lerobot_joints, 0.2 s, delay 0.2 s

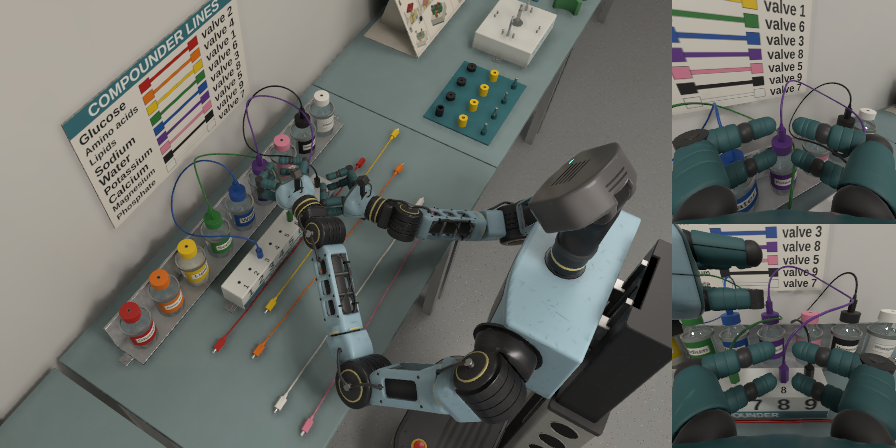R joints 16 12 -40 110 -44 -52 147, 596 -75 130, 100 0 -6, 0 -100 -1, 14, tips 19 -15 109, 19 15 109, -19 15 109, -19 -15 109. L joints 42 11 -41 90 1 -32 122, 683 -18 204, 89 -45 -5, -45 -89 -2, 13, tips 19 15 109, 19 -15 109, -19 -15 109, -19 15 109. Torso joints 661. Base. Camera 109 665 1281, 29 -48 -83, -85 -53 1
{"right_j1.pos": 16.0, "right_j2.pos": 12.3, "right_j3.pos": -39.8, "right_j4.pos": 110.4, "right_j5.pos": -44.3, "right_j6.pos": -52.3, "right_j7.pos": 147.1, "right_grip.pos": 12, "right_thumb_x.pos": 18.6, "right_thumb_y.pos": -14.9, "right_thumb_z.pos": 108.6, "right_index_x.pos": 18.6, "right_index_y.pos": 14.8, "right_index_z.pos": 109.1, "right_middle_x.pos": -18.6, "right_middle_y.pos": 15.1, "right_middle_z.pos": 109.0, "right_ring_x.pos": -18.6, "right_ring_y.pos": -15.1, "right_ring_z.pos": 109.2, "left_j1.pos": 42.3, "left_j2.pos": 11.5, "left_j3.pos": -41.4, "left_j4.pos": 89.8, "left_j5.pos": 0.8, "left_j6.pos": -32.0, "left_j7.pos": 121.8, "left_grip.pos": 12, "left_thumb_x.pos": 18.6, "left_thumb_y.pos": 14.7, "left_thumb_z.pos": 108.9, "left_index_x.pos": 18.6, "left_index_y.pos": -14.6, "left_index_z.pos": 109.2, "left_middle_x.pos": -18.6, "left_middle_y.pos": -14.6, "left_middle_z.pos": 108.8, "left_ring_x.pos": -18.6, "left_ring_y.pos": 15.0, "left_ring_z.pos": 109.4, "t1.pos": 661.2, "forward.pos": 0.0, "left.pos": 0.0, "turn_left.pos": 0.0}

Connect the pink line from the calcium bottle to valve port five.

{"right_j1.pos": 19.7, "right_j2.pos": 18.7, "right_j3.pos": -42.9, "right_j4.pos": 119.1, "right_j5.pos": -22.8, "right_j6.pos": -60.1, "right_j7.pos": 127.9, "right_grip.pos": 12, "right_thumb_x.pos": 18.6, "right_thumb_y.pos": -15.1, "right_thumb_z.pos": 108.8, "right_index_x.pos": 18.6, "right_index_y.pos": 14.8, "right_index_z.pos": 109.0, "right_middle_x.pos": -18.6, "right_middle_y.pos": 15.7, "right_middle_z.pos": 109.0, "right_ring_x.pos": -18.6, "right_ring_y.pos": -15.7, "right_ring_z.pos": 109.2, "left_j1.pos": 40.7, "left_j2.pos": 29.0, "left_j3.pos": -46.3, "left_j4.pos": 112.0, "left_j5.pos": 18.0, "left_j6.pos": -45.6, "left_j7.pos": 115.2, "left_grip.pos": 12, "left_thumb_x.pos": 18.6, "left_thumb_y.pos": 14.8, "left_thumb_z.pos": 108.9, "left_index_x.pos": 18.6, "left_index_y.pos": -15.0, "left_index_z.pos": 109.5, "left_middle_x.pos": -18.6, "left_middle_y.pos": -14.7, "left_middle_z.pos": 109.1, "left_ring_x.pos": -18.6, "left_ring_y.pos": 15.0, "left_ring_z.pos": 109.0, "t1.pos": 661.1, "forward.pos": -0.1, "left.pos": -0.1, "turn_left.pos": 0.0}
